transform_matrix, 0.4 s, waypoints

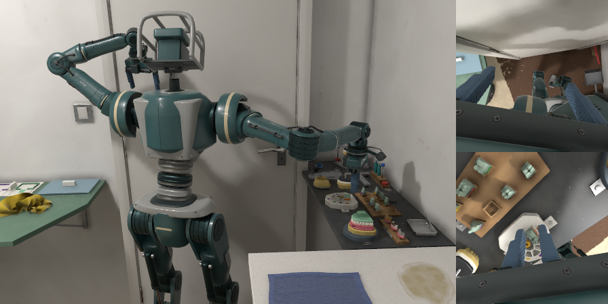R 143 -632 81, 0 0 -100, -99 16 0, 21. L 193 221 423, 31 6 -95, -3 -100 -7, 110. Base. Camera -1253 -658 632, 90 33 -29, 33 -94 -3
right matrix: -0.160 -0.987 0.000 0.143 -0.987 0.160 0.004 -0.632 -0.004 0.001 -1.000 0.081; gripper: 0.021
left matrix: 0.950 -0.032 0.310 0.193 -0.052 -0.997 0.058 0.221 0.307 -0.071 -0.949 0.423; gripper: 0.110
base: 0.000 0.000 0.000

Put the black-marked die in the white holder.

right matrix: -0.767 -0.642 -0.002 0.127 -0.642 0.767 0.002 -0.685 0.000 0.003 -1.000 0.082; gripper: 0.024
